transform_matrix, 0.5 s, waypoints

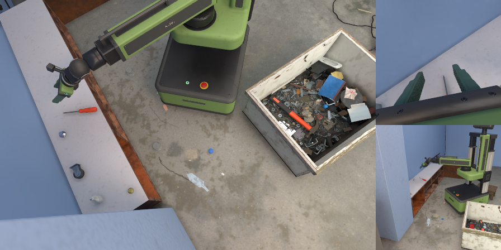R 521 -557 576, 24 -73 -64, -95 -32 0, 64. Camera 831 216 1499, -29 -16 -94, -23 97 -9
matrix: 0.205 -0.949 0.241 0.521 -0.609 -0.316 -0.728 -0.557 0.767 0.002 -0.642 0.576; gripper: 0.064

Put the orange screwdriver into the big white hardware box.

matrix: 0.204 -0.949 0.242 0.520 -0.608 -0.316 -0.729 -0.557 0.768 0.002 -0.641 0.449
